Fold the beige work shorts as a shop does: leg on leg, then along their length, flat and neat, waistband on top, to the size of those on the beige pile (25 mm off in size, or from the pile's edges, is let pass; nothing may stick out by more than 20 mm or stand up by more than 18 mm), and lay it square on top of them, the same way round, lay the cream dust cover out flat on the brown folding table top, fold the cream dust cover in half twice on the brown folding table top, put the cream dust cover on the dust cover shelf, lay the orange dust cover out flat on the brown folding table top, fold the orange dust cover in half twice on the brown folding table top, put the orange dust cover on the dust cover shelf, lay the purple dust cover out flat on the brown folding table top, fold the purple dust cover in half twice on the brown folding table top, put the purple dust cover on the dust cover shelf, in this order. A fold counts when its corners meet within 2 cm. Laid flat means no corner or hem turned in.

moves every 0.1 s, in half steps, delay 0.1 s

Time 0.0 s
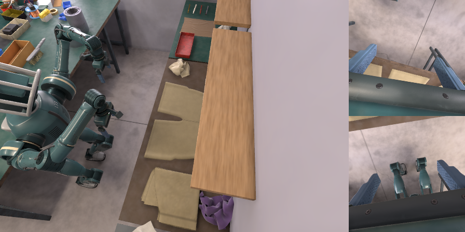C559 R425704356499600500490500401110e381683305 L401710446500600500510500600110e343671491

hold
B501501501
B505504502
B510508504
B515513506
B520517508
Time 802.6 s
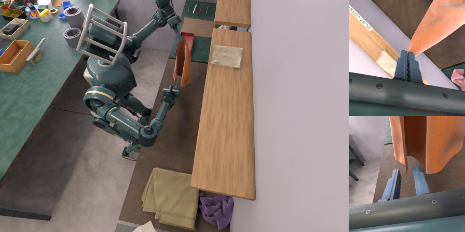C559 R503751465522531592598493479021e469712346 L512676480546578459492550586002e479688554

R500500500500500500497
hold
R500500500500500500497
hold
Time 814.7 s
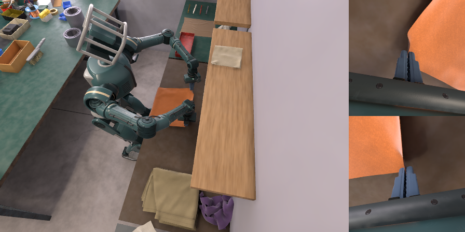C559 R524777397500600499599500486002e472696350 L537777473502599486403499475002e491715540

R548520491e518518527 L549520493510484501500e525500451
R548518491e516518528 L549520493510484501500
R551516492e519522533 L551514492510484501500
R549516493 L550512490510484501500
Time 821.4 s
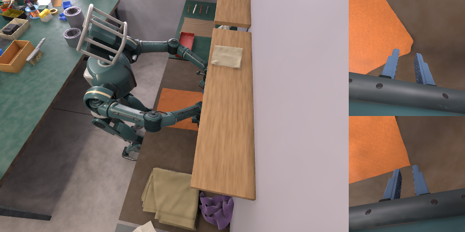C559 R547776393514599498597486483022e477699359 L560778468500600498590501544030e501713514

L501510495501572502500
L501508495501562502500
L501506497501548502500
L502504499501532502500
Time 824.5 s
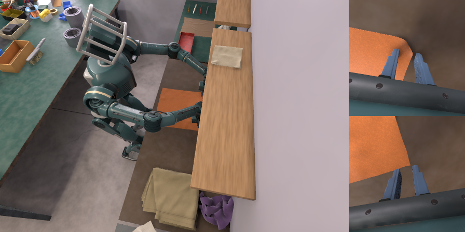C559 R547776393514599498597485483022e477699359 L559786465498600501599502484028e501717510

L498506501499500498497
L496506500
L498506501502500499497
L497506499500500500497
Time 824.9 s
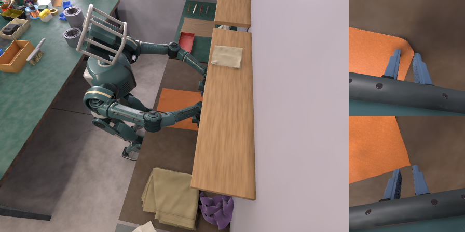C559 R547776393514599498597485483022e477699359 L558786465498600500599502484023e501717511

L497504499500500500497
L496506500
L496506500500500500497
hold
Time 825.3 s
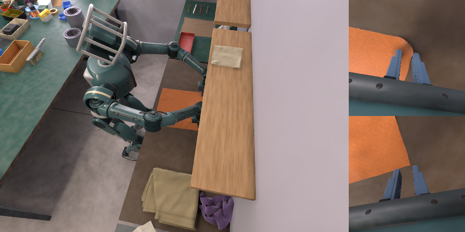C559 R547776393514599498597485483022e477699359 L558786465499600501599502484019e501717511

L497504502500500500497
L494506501
L497506502500500500497
L497506502
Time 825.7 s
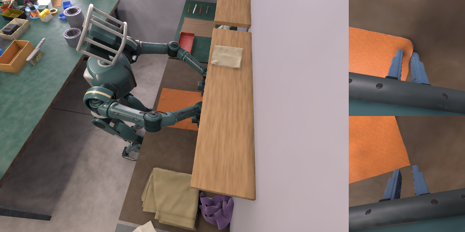C559 R547776393514599498597485483022e477699359 L557786465499600500599501484016e501717512

L494506501501500502497
hold
L496506500500502500497
L497506502
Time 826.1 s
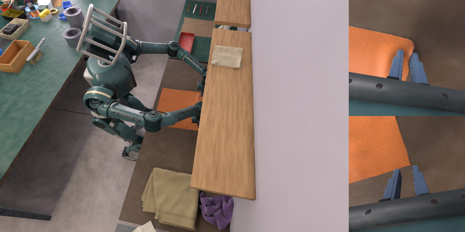C559 R547776393514599498597485483022e477699359 L557786465499600501599501484014e501717513

L497506502501500502497
L498506501501500502497
L498506501500500500497
L498506501500500500497
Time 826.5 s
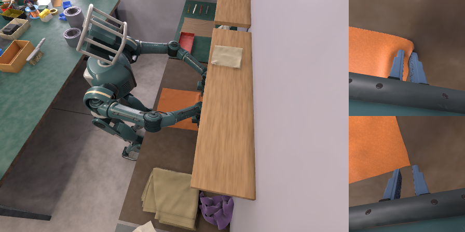C559 R547776393514599498597485483022e477699359 L556786466499600501599501484012e500717513

hold
L498506501501500502497
L497506502
hold
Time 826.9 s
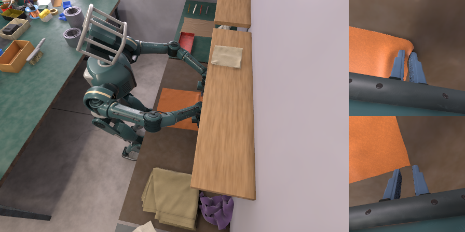C559 R547776393514599498597485483022e477699359 L557786466499600501599501484011e501717513

L496508500
L496508500500500500497
hold
hold
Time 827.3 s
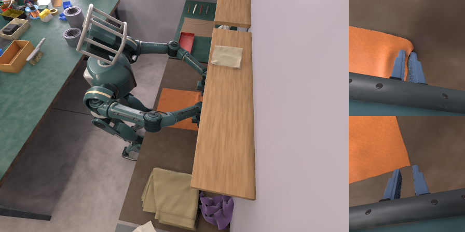C559 R547776393514599498597485483022e477699359 L556785466499600500599501484009e500717514

L496508500
L494506501
hold
L497508502501500502497
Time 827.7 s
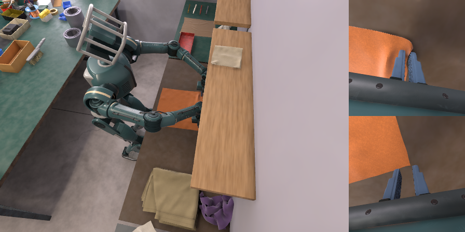C559 R547776393514599498597485483022e477699359 L556785466499600500599501484009e500716514

L497508502
hold
hold
L501508502501502502513
L503508501499502503500
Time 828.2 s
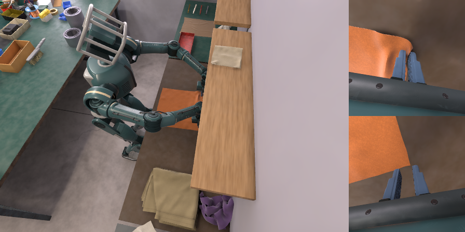C559 R547776393514599498597485483022e477699359 L556785466499600501599501484007e500717514

L504508500499502503500
L503506498
L502506499
hold
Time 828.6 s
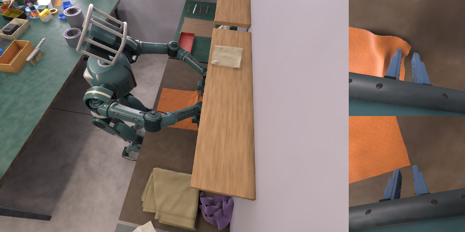C559 R547776393514599498597485483022e477699359 L557786465498600500598502483021e501717512

hold
L502502499
L502496499500502500500
L502488496499504498500
L502482496498504497500
L503482498500510496500
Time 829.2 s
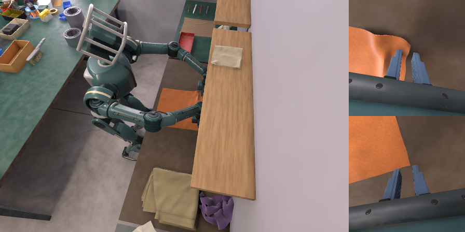C559 R547776393514599498597486483022e477699359 L557784465498600500598502481020e501716513

L503486498499516498500
L501490497500520500500
L499492498500522500500
L501494497500524500500
